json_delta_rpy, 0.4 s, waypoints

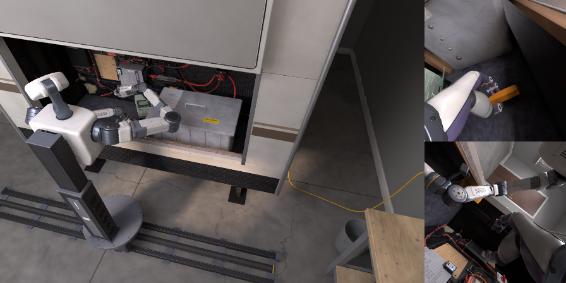R 547 -8 423, 64 75 -19, -77 60 -22, 53, tips 15 13 124, 24 81 125, 6 81 125, -10 40 66, -22 39 60. L 510 -45 28, -20 -6 -98, -30 95 1, 20, tips 15 -29 124, 23 -66 125, 6 -64 124, -10 -41 58, -21 -41 52. Base. Camera -727 -955 1536, 65 16 -74, 26 -97 2

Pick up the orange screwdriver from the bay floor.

{"right": {"position": {"x": 0.3, "y": -11.6, "z": -17.3}, "rotation": {"roll": -9.5, "pitch": -12.0, "yaw": 9.6}, "thumb": {"thumb_x": 0.2, "thumb_y": 0.0, "thumb_z": 0.0}, "index": {"index_x": 0.2, "index_y": 0.0, "index_z": 0.0}, "middle": {"middle_x": 0.0, "middle_y": 0.2, "middle_z": 0.0}, "ring": {"ring_x": 0.0, "ring_y": 0.0, "ring_z": 0.1}, "little": {"little_x": 0.2, "little_y": 0.0, "little_z": 0.1}}, "left": {"position": {"x": 10.7, "y": 16.9, "z": 76.2}, "rotation": {"roll": -0.5, "pitch": 4.8, "yaw": 11.4}, "grip": 0.05, "thumb": {"thumb_x": 3.0, "thumb_y": -31.1, "thumb_z": -13.0}, "index": {"index_x": -1.7, "index_y": 17.0, "index_z": -6.0}, "middle": {"middle_x": 0.1, "middle_y": 15.0, "middle_z": -7.0}, "ring": {"ring_x": 0.0, "ring_y": -0.2, "ring_z": -0.6}, "little": {"little_x": 0.0, "little_y": -1.0, "little_z": -2.0}}}
